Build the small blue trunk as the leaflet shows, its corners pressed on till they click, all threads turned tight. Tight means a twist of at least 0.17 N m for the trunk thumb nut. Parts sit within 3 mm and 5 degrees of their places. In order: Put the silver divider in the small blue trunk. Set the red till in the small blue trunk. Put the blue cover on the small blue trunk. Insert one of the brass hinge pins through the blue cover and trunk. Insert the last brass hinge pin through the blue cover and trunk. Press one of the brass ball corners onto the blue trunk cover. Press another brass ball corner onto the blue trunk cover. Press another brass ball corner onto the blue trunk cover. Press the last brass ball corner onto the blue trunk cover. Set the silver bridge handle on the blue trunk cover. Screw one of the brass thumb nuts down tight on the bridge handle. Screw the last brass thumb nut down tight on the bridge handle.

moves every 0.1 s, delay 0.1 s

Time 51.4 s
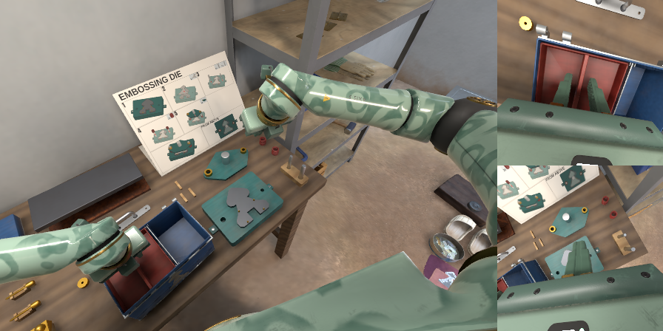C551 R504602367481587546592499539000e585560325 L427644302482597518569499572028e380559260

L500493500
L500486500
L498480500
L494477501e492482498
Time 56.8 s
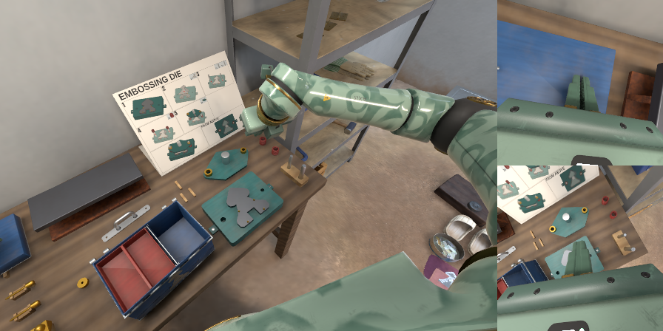C551 R504602367481587546592499539000e585560325 L324652316463582544575499566003e373561244

L499477500
L500471500
L500463500
L500457500
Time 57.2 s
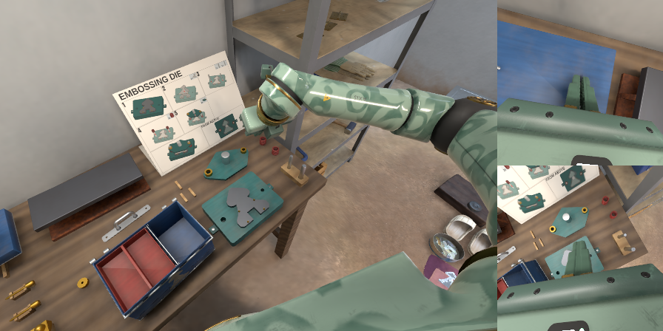C551 R504602367481587546592499539000e585560325 L324642315463582544575499566003e369555239

L500453500500499500500e490472485
L500453500e492474486
L500453500e494477485
L500453501e495480487
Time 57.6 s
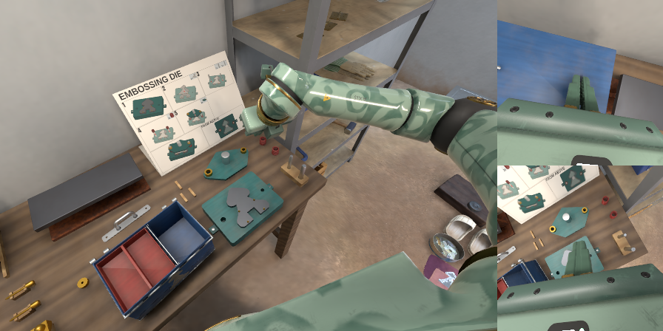C551 R504602367481587546592499539000e585560325 L324623315462582544575499567003e365544232

L503456501500499501500
L508461501
L519471502
L530482502500499500500
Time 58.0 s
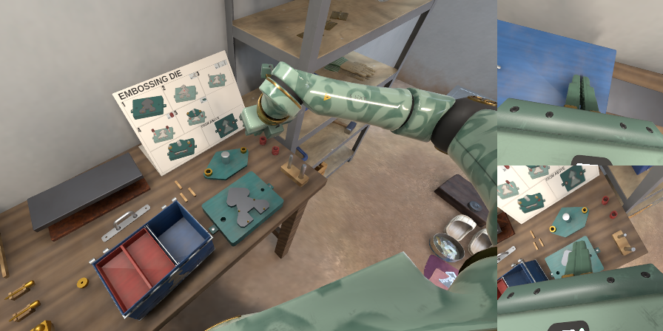C551 R504602367481587546592499539000e585560325 L326605316462582543574499567003e363536226

L538491503
L544496503
L546499503
L547499503e501496510
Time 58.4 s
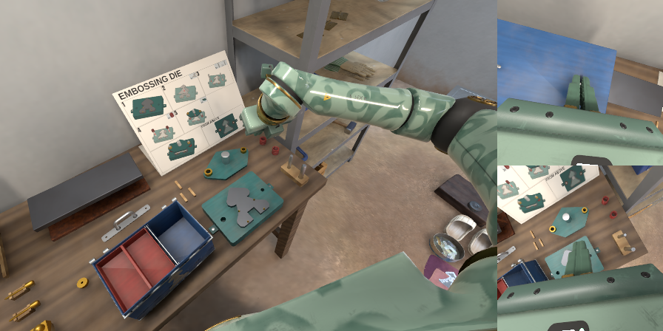C551 R504602367481587546592499539000e585560325 L343602316461582543573499568003e363534224

L546499503499499500500
L546499503
L546500503
L546499503500500500500
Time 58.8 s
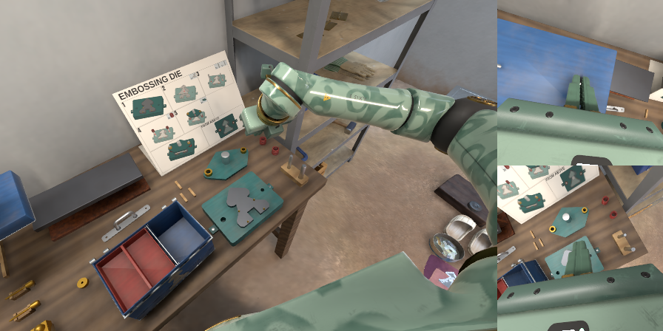C551 R504602367481587546592499539000e585560325 L363602318461582542572499569003e363533229

L546499503500499500500
L546499503e507497528
L545499503e509496530
L546498502500500501500e511497532
